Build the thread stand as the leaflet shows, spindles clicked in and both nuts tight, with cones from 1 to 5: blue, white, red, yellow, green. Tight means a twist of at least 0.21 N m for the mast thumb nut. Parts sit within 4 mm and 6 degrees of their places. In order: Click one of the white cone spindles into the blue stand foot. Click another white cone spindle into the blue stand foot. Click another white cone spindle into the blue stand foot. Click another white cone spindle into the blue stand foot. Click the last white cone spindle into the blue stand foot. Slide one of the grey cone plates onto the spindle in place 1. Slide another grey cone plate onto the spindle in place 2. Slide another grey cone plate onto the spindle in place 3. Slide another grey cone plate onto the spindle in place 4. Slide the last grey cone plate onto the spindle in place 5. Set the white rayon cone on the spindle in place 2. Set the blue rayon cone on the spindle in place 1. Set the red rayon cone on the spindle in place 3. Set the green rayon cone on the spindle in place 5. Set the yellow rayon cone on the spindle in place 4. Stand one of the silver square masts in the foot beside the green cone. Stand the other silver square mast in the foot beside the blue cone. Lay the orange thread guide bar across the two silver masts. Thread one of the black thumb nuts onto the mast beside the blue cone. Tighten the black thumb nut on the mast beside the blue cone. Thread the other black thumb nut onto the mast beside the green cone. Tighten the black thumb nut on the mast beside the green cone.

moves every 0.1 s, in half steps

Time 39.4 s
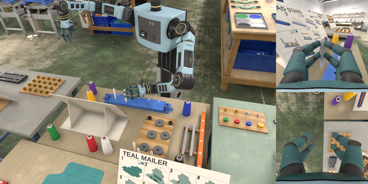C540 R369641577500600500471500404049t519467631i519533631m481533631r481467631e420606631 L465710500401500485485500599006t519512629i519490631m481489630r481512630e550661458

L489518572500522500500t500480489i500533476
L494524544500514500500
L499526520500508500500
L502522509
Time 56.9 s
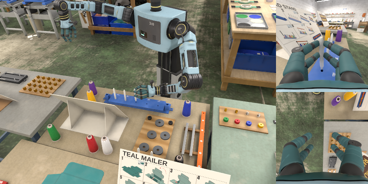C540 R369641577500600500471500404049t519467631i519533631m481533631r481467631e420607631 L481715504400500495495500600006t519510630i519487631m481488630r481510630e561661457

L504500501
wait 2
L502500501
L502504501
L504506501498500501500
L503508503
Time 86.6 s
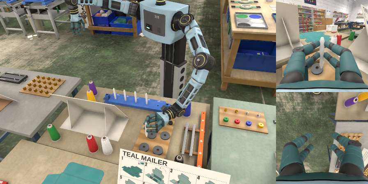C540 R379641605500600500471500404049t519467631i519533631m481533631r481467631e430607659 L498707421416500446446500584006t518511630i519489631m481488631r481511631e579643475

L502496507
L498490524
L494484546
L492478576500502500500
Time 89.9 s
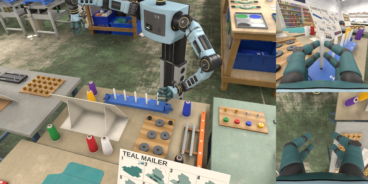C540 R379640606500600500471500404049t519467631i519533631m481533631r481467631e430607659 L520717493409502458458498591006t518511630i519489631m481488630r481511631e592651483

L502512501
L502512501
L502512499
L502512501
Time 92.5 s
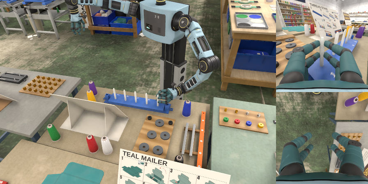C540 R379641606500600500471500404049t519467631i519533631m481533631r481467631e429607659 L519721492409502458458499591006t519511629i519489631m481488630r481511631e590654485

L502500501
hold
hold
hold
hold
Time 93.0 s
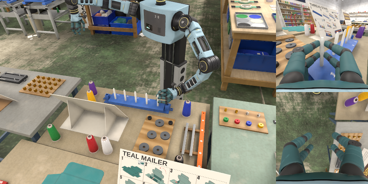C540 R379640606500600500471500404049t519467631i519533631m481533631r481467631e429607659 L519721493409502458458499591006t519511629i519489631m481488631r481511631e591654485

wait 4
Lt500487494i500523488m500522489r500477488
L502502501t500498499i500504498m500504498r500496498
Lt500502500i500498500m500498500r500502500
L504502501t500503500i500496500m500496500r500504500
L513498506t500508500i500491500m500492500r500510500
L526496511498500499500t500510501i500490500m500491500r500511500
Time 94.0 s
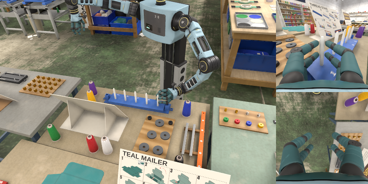C540 R379641606500600500471500404049t519467631i519533631m481533631r481467631e430607659 L520721493409502458458499591019t519517630i519483631m481482631r481517631e591654485

L542488513499500496500t500506501i500493500m500494500r500507500
L551484512500502492500t500505501i500494500m500494500r500506500
L551480501505508483500t500515501i500485500m500484500r500515500
L546482490509512473500t500516500i500485500m500484500r500515500
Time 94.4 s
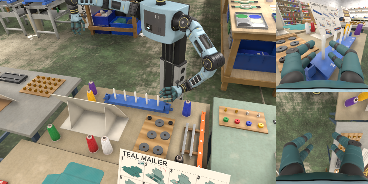C540 R379640606500600500471500404049t519467631i519533631m481533631r481467631e430607659 L528719494409509460460501592042t519530631i519471631m481471631r481529632e596649484

L537482479513514466500
L531484471514516462500
L523484467515518460500
L520486464513518460500
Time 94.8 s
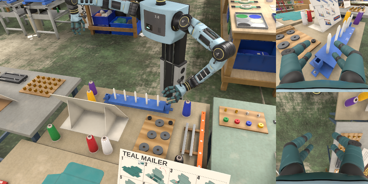C540 R379640605500600500471500404049t519467631i519533631m481533631r481467631e430607659 L533717490410533471469501595059t519538631i519463631m481462631r481537631e605633481

L516486465513518458500i500499500
L512488464511520458500
L507488460510520457500
L503490459509520459500
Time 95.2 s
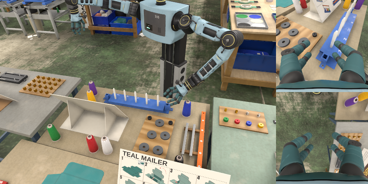C540 R379640606500600500471500404049t519467631i519533631m481533631r481467631e430607659 L535715483419556483480501598060t519538631i519462631m481462631r481538631e614618485

L499492458507520458500
L494492459507520458500
L491494462505520460500
Re499500502 L489494464504518464500e505508505
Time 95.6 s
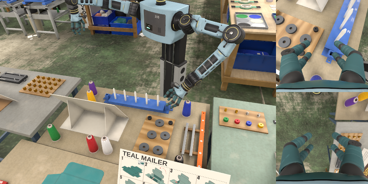C540 R379640605500600500471500404049t519467631i519533631m481533631r481467631e429607659 L534715477433574495493500600060t519538631i519462631m481462631r481538631e616613487

L487498463501518465500
L482498458498518462500
L478500457498520460500
L471502455499522458500
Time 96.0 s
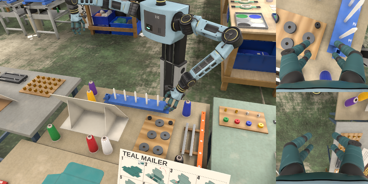C540 R379640606500600500471500404049t519467631i519533631m481533631r481467631e430607659 L531715470451587501504501600060t519538631i519462631m481462631r481538631e614616485

L467506454497522458500
L462508457494524459500e423528446
L460512456493524459500e413526447
L460516458490524460500e405528452
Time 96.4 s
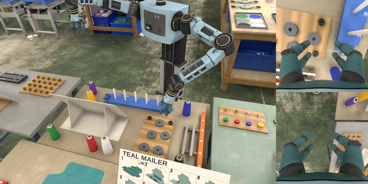C540 R379640605500600500471500404049t519467631i519533631m481533631r481467631e430606659 L525717462475597505519500598060t519538631i519462631m481462631r481538631e603621477

L459522462490524460500e400528456
L461528467489522464500e402530465
L468534473490520468500
L478538482492514477500
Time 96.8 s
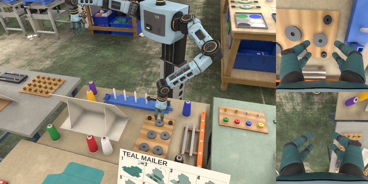C540 R379641605500600500471500404049t519467631i519533631m481533631r481467631e430606659 L519722456496600501531500595060t519538631i519462631m481462631r481538631e586626470

L488538491495510486500
L497534497
L502526501
hold
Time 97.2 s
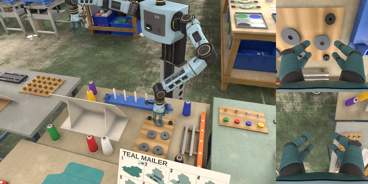C540 R379640606500600500471500404049t519467631i519533631m481533631r481467631e430606659 L518728455500600500534500594060t519538631i519462631m481462631r481538631e579629469

hold
hold
hold
L501512502
L501526502
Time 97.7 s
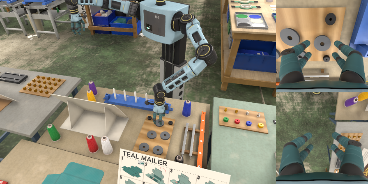C540 R379640606500600500471500404049t519467631i519533631m481533631r481467631e430606659 L518729455500600500534500594060t519538631i519462631m481462631r481538631e579630469

L501540502
L501544502
L502538501
L502528501t500495500i500505500m500505500r500495500
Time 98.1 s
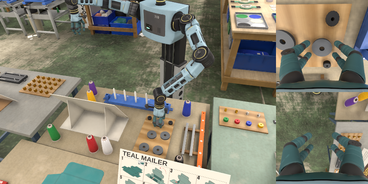C540 R379641605500600500471500404049t519467631i519533631m481533631r481467631e430606659 L518736455500600500534500594060t519538631i519462631m481462631r481537631e576633470

L502516501
Lt500495500i500505500m500505500
Lt500495500i500505500m500505500r500495500
L502504501t500495500m500505500r500495500
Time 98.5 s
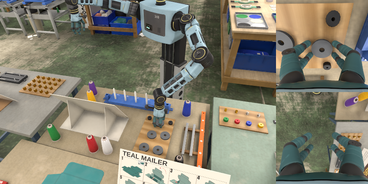C540 R379640606500600500471500404049t519467631i519533631m481533631r481467631e430606659 L518737455500600500534500594051t519532631i519464631m481468631r481535631e575634470

Lt500495500i500505500m500505500
Lt500495500m500505500r500495500
Lt500495500i500505500m500505500
Lt500498500m500505500
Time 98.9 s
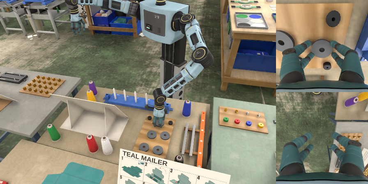C540 R379641606500600500471500404049t519467631i519533631m481533631r481467631e430606659 L518737455500600500534500594045t519527631i519466631m481471631r481535631e575634470

Li500503500m500503500r500497500
Lt500494499i500510499m500510498r500490499
Lt500489497i500516496m500517495r500483496
Lt500488497i500518496m500520495r500480496
Lt500488497i500512497m500519495r500486497
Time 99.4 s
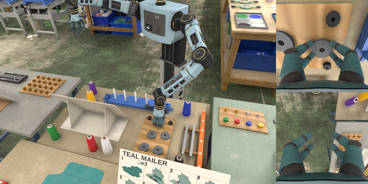C540 R379641606500600500471500404049t519467631i519533631m481533631r481467631e430606659 L518737455500600500534500594037t519526631i519472630m481473631r481529630e575634470

L502502501t500489497m500518495r500488497
L502492501
L503478503
L502456509500496500500
L501438521500492500500
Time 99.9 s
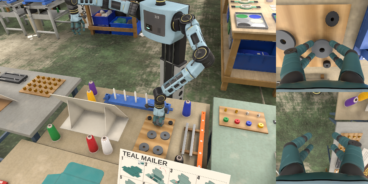C540 R379641605500600500471500404049t519467631i519533631m481533631r481467631e430606659 L518734455500600500534500594037t519525630i519472630m481473631r481529630e577632470

L498424539500486500500
L496418559500480500500
L495414573500474500500
L496414584500472500500
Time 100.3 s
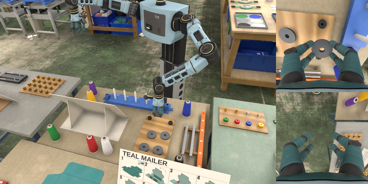C540 R379640606500600500471500404049t519467631i519533631m481533631r481467631e430606659 L517721464500600499524501597037t519525630i519472630m481473631r481529630e583627470

L498418591502472501500
L502422594502474499500
L505434595502474499500
L510448594501474498500
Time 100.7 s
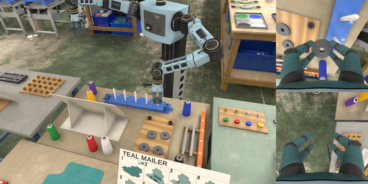C540 R379640606500600500471500404049t519467631i519533631m481533631r481467631e430606659 L517707479499600499508501600037t519525630i519472630m481473631r481529630e587624470

L511474582500478500500e494494498
L511496565502482501500e492500498
L508514539
L505520518
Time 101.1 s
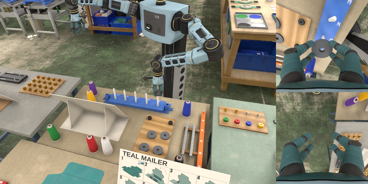C540 R379641606500600500471500404049t519467631i519533631m481533631r481467631e430606659 L518705491499600499496501600037t519525630i519472630m481473631r481529630e587624470

hold
hold
hold
hold
L502504501
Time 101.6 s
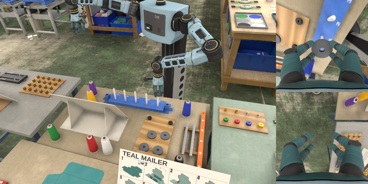C540 R379640606500600500471500404049t519467631i519533631m481533631r481467631e430606659 L518707492500600500496500600037t519525630i519472630m481473631r481529630e587624470

L500510500
L500518500
L500524500
L502538501
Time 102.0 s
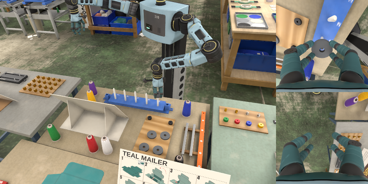C540 R379641606500600500471500404049t519467631i519533631m481533631r481467631e430606659 L518710492500600500496500600037t519525630i519472630m481473631r481529630e585625470

L502552501
L502570501
L502580501
L502582501
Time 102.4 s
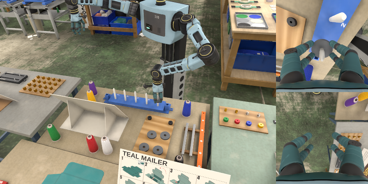C540 R379640606500600500471500404049t519467631i519533631m481533631r481467631e430606659 L518722492500600500496500600037t519525630i519472630m481473631r481529630e582630470

L504574501
L504556501
L504538501t499492498i501508498m501514496r501491498
L502520501t500497499i500503499m500505499r500497499
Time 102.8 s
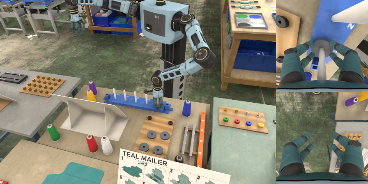C540 R379641606500600500471500404049t519467631i519533631m481533631r481467631e430606659 L518732492500600500496500600037t519525630i519472630m481473631r481529630e578634471

Lt500501500i500499500m500499500r500501500
Lt500503500i500497500m500497500r500503500
L502500501t500505500i500495500m500495500r500505500
Lt500510500i500492500m500492500r500508500
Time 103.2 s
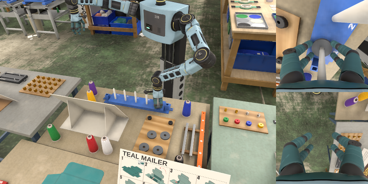C540 R379641606500600500471500404049t519467631i519533631m481533631r481467631e430606659 L518733492500600500496500600045t519530630i519468630m481469631r481533630e578635471

Li500495500r500505500
Lt500505501m500496501r500502501
hold
hold
L502480501i500500501
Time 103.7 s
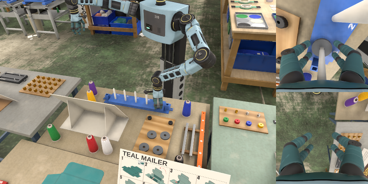C540 R379641606500600500471500404049t519467631i519533631m481533631r481467631e430606659 L518732492500600500496500600056t519536631i519464630m481464632r481536631e578635471

L502456501
L502426501
L502408501m500500499
L501400498501498498500
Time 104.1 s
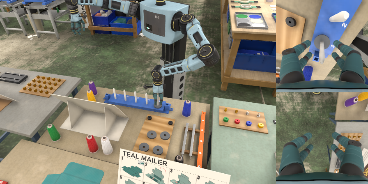C540 R379641606500600500471500404049t519467631i519533631m481533631r481467631e430606659 L518720492499600499496501600056t519536631i519464631m481464631r481536631e582631470

L499402489501496498500t499502500i500498500m500498500r500502500e522456496
L494418467501490498500m500498500
L489438441501486498500
L489468410501480498500
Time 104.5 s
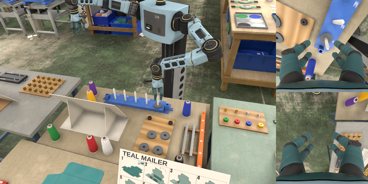C540 R379641606500600500471500404049t519467631i519533631m481533631r481467631e430606659 L516706485500600500490500600059t518538631i519463631m481462631r481538631e586624470

L493492388500476500500
L498512375500476500500
L508526372500476500500
L515536374500478500500
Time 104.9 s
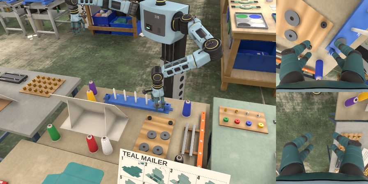C540 R379640606500600500471500404049t519467631i519533631m481533631r481467631e430606659 L516709464500600501476499597059t518538631i519463631m481462631r481538631e586623470

L519542375498480501500
L525546378498482501500
L528548379498482499500
L530548388498482499500
